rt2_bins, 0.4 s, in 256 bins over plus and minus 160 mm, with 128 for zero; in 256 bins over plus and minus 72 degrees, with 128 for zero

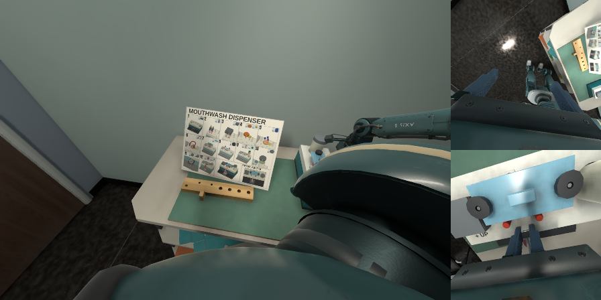R 168 -663 140, 0 0 -100, 67 -75 0, 16. L 392 278 621, 0 0 -100, 0 -100 0, 110. Base. Head -35 42. Camera 98 -48 618, 61 -43 -67, -57 -82 0

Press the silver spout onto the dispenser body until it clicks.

0 128 128 133 128 128 127 184 128 128 128 128 128 128 0 128 128 128 128 128
